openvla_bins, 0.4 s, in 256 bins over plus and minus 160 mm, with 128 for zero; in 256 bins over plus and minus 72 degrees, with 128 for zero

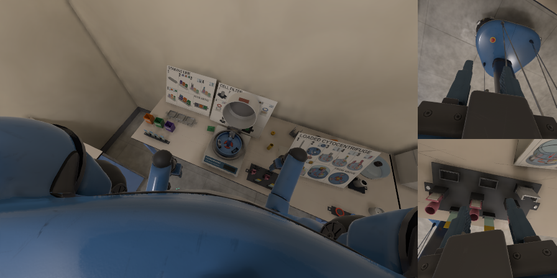R 408 180 840, 0 47 88, 100 2 -1, 56. L -176 184 733, 0 47 88, 99 13 -7, 44. Base. Camera 954, 0 -47 -88

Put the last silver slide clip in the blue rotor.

186 153 135 128 143 158 153 128 128 128 128 128 128 119 128 128 128
